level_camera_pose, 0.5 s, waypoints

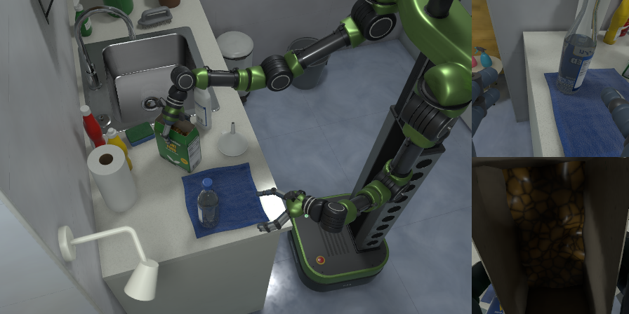R -203 1280 1009, 0 100 0, 55 0 83, 77, tips 0 -47 145, 12 47 147, -12 47 147. L 102 1262 676, -94 34 -3, -3 0 100, 107, tips 0 63 146, 12 -61 147, -12 -61 147. Camera 2462, 1 82 58, 100 -1 0
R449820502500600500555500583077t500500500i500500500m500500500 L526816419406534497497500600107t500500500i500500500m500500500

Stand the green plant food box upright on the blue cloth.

R450814502500600500555500583062t500521498i500482499m500482499 Li500499500m500499500
